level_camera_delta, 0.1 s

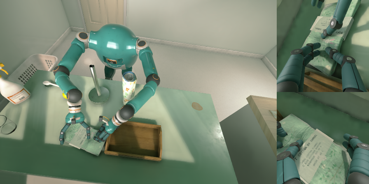R -267 720 204, 5 66 -75, -94 -22 -26, 109, tips 0 -63 145, 12 62 147, -12 62 147. L -157 727 223, -67 67 -33, -8 37 92, 12, tips 0 15 146, 12 -14 146, -12 -14 147. Camera 1511, 8 80 60, 100 -10 0

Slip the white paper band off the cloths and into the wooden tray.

R499502500500500501495t500506500i500496500m500496500 L500502499500500500502t500502501i500500500m500500500
